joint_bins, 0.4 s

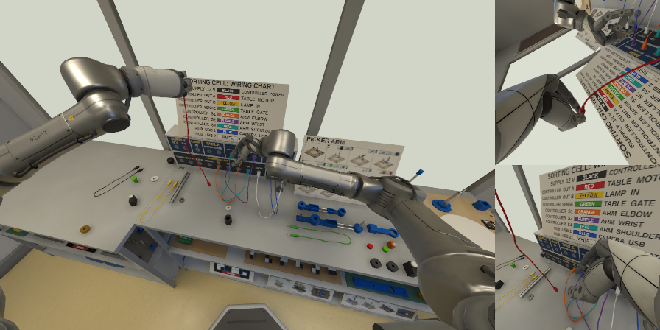R joints 51 39 -57 119 32 -61 98, 623 36 1062, -3 64 -77, 100 4 0, 17, tips 15 27 134, 16 74 135, 7 47 80, -11 44 71. L joints 51 66 -33 126 54 -37 -49, 695 179 1321, 97 -11 -19, 12 99 5, 0, tips 17 -42 134, 17 -62 136, 7 -49 68, -11 -47 60. Torso joints 797. Base. Camera 138 -2 1499, 72 -3 -70, -3 -100 0

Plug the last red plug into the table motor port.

130 103 118 84 118 149 120 41 128 128 128 128 128 128 128 128 128 128 128 128 162 101 128 119 91 91 156 0 128 128 128 128 128 128 128 128 128 128 128 128 128 128 128 128
